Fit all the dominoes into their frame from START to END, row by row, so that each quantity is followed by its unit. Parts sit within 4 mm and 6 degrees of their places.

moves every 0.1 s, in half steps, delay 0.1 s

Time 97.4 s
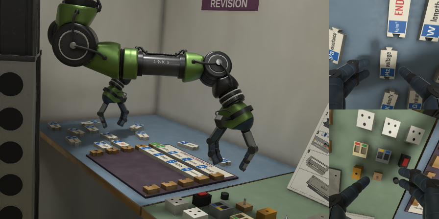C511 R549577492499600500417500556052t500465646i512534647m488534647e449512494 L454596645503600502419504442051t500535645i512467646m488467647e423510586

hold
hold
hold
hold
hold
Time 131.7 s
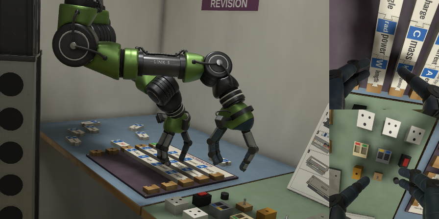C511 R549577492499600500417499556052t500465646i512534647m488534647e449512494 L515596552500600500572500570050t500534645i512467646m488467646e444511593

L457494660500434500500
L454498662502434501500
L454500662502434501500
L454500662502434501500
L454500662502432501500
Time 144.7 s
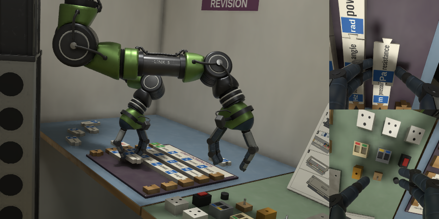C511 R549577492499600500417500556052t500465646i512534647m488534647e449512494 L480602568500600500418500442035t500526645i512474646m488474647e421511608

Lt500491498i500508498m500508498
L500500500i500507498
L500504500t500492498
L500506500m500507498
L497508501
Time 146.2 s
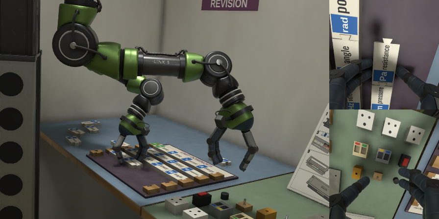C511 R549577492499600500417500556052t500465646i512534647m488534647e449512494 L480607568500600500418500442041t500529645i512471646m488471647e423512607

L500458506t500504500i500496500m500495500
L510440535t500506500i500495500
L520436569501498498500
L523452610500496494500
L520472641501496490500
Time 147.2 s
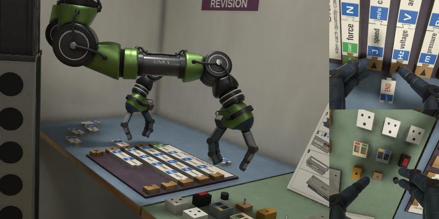C511 R549577493499600500417500556052t500465646i512534647m488534647e449512494 L482595608509600501421507439052t500535645i512466646m488466646e413510598

L421500647512496502500
L403500637511496504500
L390500626510496507500
L375500613508496509500
L364500601505496510500
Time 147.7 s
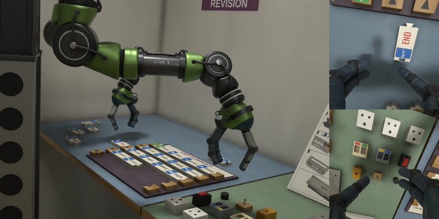C511 R549577493499600500417500556052t500465646i512534647m488534647e449512494 L464595638508599506423510437052t500535645i512466646m488466646e417509587

L353500583501496511500
L344500567496496511500
L337502548492496512500
L338504534489496509500
L358516517
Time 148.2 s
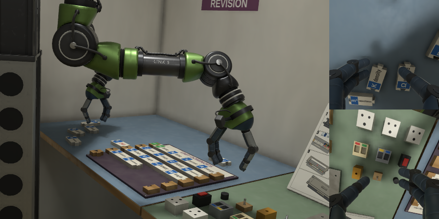C511 R549577493499600500417500556052t500465646i512534647m488534647e449512494 L433595654502600504425504435052t500535645i512466646m488466646e429510583

L387526505494498504500
L431524499
L465514497
hold
hold
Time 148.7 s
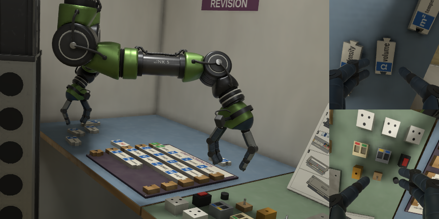C511 R549577493499600500417500556052t500465646i512534647m488534647e449512494 L415599655501600500425501433052t500535645i512466646m488466646e435511587

hold
hold
L499522502t500498500i500501500m500501500
L497544501t500493499i500505499m500505499
L497554501t500498500i500502500m500502500
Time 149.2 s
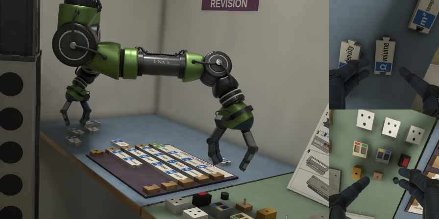C511 R549577493499600500417500556052t500465646i512534647m488534647e449512494 L415601655500600500425500434051t500534645i512467646m488467646e435511588

L498550499t500491498i500508499m500508499
L500532500t500498501i500502501m500502501
L500516500t500496501i500504501m500504501
Lt500501501i500501501m500501501
Lt500490497i500508498m500508498
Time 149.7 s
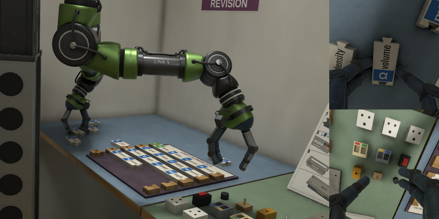C511 R549577493499600500417500556052t500465646i512534647m488534647e449512494 L415608656500600500425500434039t500528646i512472647m488472647e435512592

Lt500480492i500515495m500515495
L501494498i500515495m500515495
L506466500t500482494i500515496m500515496
L520436502t500484495i500514496
L564428504504502499500t500485496m500514497
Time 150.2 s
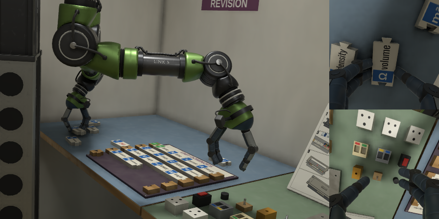C511 R549577493499600500417500556052t500465646i512534647m488534647e449512494 L416606655500600500425500434034t500525644i512473646m488473646e435512591

L608438503509502499500
L642460489511504497500t500486496i500513497
L656478473513504494500i500512497m500513496
L657492450509504490500t500487496m500512496
L652498434506504489500t500487497m500512497
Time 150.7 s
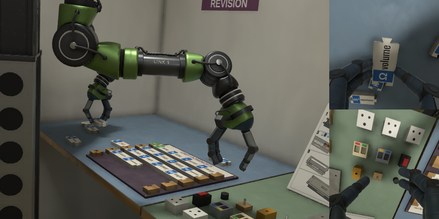C511 R549577493499600500417500556052t500465646i512534647m488534647e449512494 L441595654501600507424505435035t500525644i512474646m488474646e429510585

L642500413499504489500i500511497m500511497
L631500400495504488500
L619500385493504489500t500487496
L608500373492504491500t500488497i500510498
L597498363492504493500
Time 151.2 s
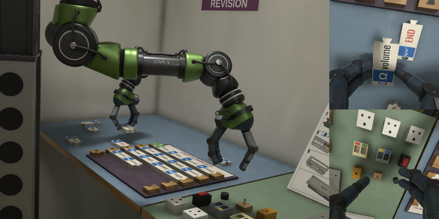C511 R549577493499600500417500556052t500465646i512534647m488534647e449512494 L470595635506599508422510438035t500526645i512474646m488474646e418510588

L587498356489504494500t500489497m500510498
L572500349489504496500
L561500343489504501500i500509498m500509498
L550500338490504505500
L541500335491504510500t500490498
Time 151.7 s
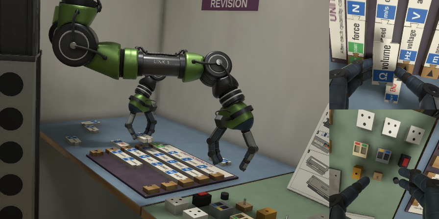C511 R549577493499600500417500556052t500465646i512534647m488534647e449512494 L487595604508600503421508440035t500526645i512474646m488474647e415510599

L531498331494502511500
L521500330496502511500
L509504329498502508500t500490497i500508498
L501512334496502505500
L494528362497502503500t500491497m500508498
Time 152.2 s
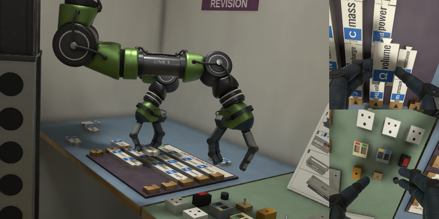C511 R549577493499600500417500556052t500465646i512534647m488534647e449512494 L493596568501600502419502441035t500526645i512474646m488474647e428512604

L491540398t500491498
L492534441
hold
L499506491
hold
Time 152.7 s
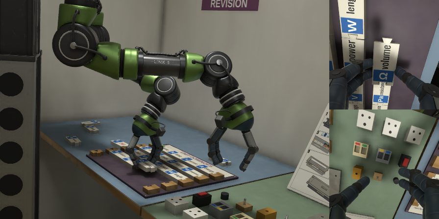C511 R549577492499600500417499556052t500465646i512534647m488534647e449512494 L492602552500600501419500442035t500526645i512474646m488474647e437512601

hold
hold
L498502499
L497504501
L497506501
L499508502
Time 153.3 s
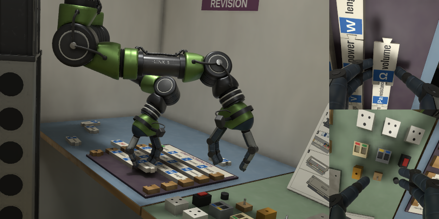C511 R549577492499600500417499556052t500465646i512534647m488534647e449512494 L492602551500600500419500442035t500526645i512474646m488474647e437512601

L499512502
L497516501t500493499i500506499m500506499
L498518499t500498500i500502500m500502500
L498516499t500501500i500499500m500499500
L498510499t500502500i500498500m500498500
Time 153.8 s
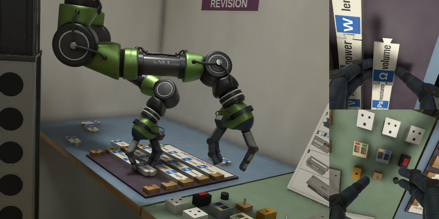C511 R549577492499600500417500556052t500465646i512534647m488534647e449512494 L492605552500600500419500442036t500527646i512473647m488473647e439512600

Li500498500m500498500
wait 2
Li500499500
Li500498500
L497488501
L497468501
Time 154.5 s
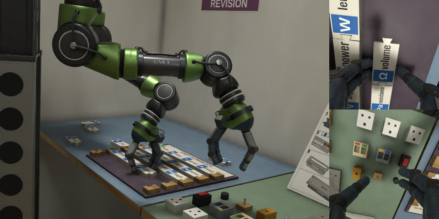C511 R549577492499600500417499556052t500465646i512534647m488534647e449512494 L492607551500600500419500442040t500529646i512471647m488471647e439512600

L494448519500504500500t500506500i500495500m500495500
L490436551500512500500i500496500
L482444595499522496500
L475464631497532489500
L465484653498540487500t500501500
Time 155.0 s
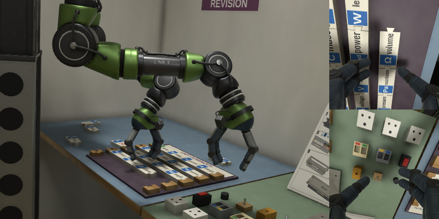C511 R549577492499600500417499556052t500465646i512534647m488534647e449512494 L491597559500600500415500447050t500534646i512467647m488467647e432512603

L458494663501542485500
L453498664506544487500
L450500662509544490500
L444500659514544496500
L440500659515544499500
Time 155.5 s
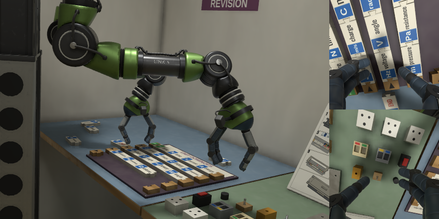C511 R549577493499600500417500556052t500465646i512534647m488534647e449512494 L483595592510599497404509474051t500535646i512467647m488467647e413510604

L436500658516544503500
L432500657515544507500
L427500653511544512500
L424500652508544515500
L420500651503544516500
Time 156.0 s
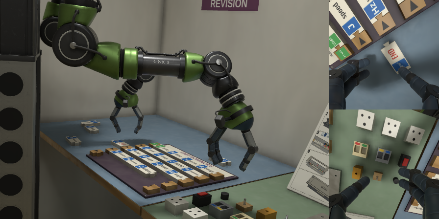C511 R549577493499600500417500556052t500465646i512534647m488534647e449512494 L471595626509600502401509507051t500535646i512467647m488467647e409508592

L416500649499544515500
L410498648499544510500
L405498646499544508500
L399498642503546505500
L394500640503546503500
